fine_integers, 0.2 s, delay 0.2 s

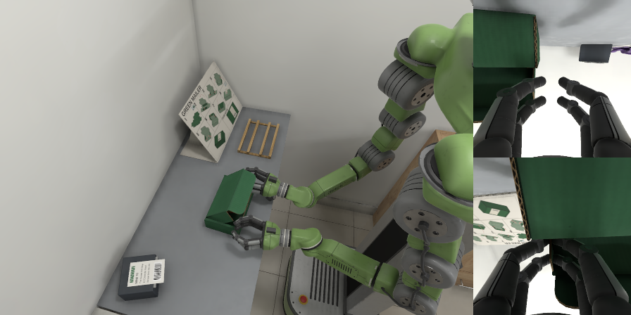R 519 -83 109, 99 -12 4, 12 99 5, 0, tips 19 -8 146, 18 5 146, -18 6 145, -18 -7 145. L 483 147 106, 100 6 -7, -6 100 0, 19, tips 18 17 146, 18 -18 147, -18 -17 146, -18 17 147. Base. Camera 366 562 1016, 17 -62 -77, -97 -26 -1
51924,-8287,10930,1304,15297,-596,0,1859,-775,14588,1842,527,14556,-1842,593,14541,-1842,-668,14532,48338,14663,10586,-524,16425,432,1871,1843,1708,14620,1842,-1764,14675,-1842,-1743,14629,-1842,1682,14675,0,0,0

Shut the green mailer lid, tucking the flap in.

51946,-8233,10599,1310,15426,-567,0,1872,1099,13623,1842,-1943,13075,-1842,-2082,12877,-1842,1856,13047,47244,15986,15666,-1072,18323,878,1906,1843,1724,14633,1842,-1770,14630,-1842,-1839,14638,-1842,1671,14681,5,-1,0
